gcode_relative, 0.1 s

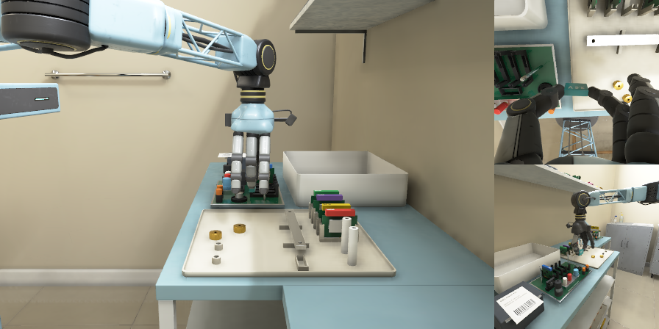R 731 96 97, 0 -3 -100, 4 -100 3, 39, tips 0 -33 176, 30 98 175, 0 29 178, -30 96 176. Camera 830 -856 321, -12 97 -20, 99 12 0

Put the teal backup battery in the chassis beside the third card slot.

G91 G1 X-6.6 Y22.5 Z0.2 A0.0 B0.2 C0.4 S24.7
